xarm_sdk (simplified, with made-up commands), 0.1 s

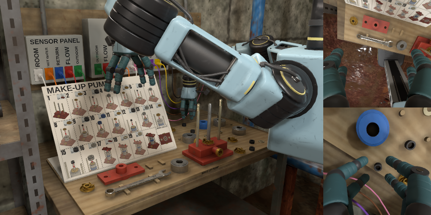R 606 -258 67, 0 0 -100, -40 92 0, 29, tips 18 -23 131, 19 22 131, -19 22 131, -19 -23 131. L 454 233 308, 0 0 -100, 0 -100 0, 112, tips 19 66 131, 19 -66 131, -19 -66 131, -19 66 131. Base. Camera -110 757 464, 63 -73 -28, -76 -65 0
right.set_servo_cartesian([606.5, -258.0, 66.5, -179.8, -0.2, -156.5])
right.set_gripper_position(220)
right.move_thumb(18.4, -22.8, 131.1)
right.move_index(18.6, 22.4, 131.0)
right.move_middle(-18.6, 22.3, 131.2)
right.move_ring(-18.6, -22.6, 131.1)
left.set_servo_cartesian([454.4, 232.6, 307.5, 180.0, 0.1, 0.0])
left.set_gripper_position(850)
left.move_thumb(18.6, 66.1, 131.0)
left.move_index(18.6, -66.1, 131.0)
left.move_middle(-18.6, -66.1, 131.0)
left.move_ring(-18.6, 66.1, 131.0)
base.move(0.0, 0.0, 0.0)

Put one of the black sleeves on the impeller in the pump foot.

right.set_servo_cartesian([606.0, -258.4, 60.8, -179.8, -0.2, -156.4])
right.set_gripper_position(222)
right.move_thumb(18.3, -23.3, 130.9)
right.move_index(18.6, 23.1, 130.9)
right.move_middle(-18.6, 22.3, 131.1)
right.move_ring(-18.6, -22.7, 131.1)
left.set_servo_cartesian([454.2, 232.5, 307.5, 180.0, 0.1, 0.0])
base.move(-0.1, 0.0, 0.0)
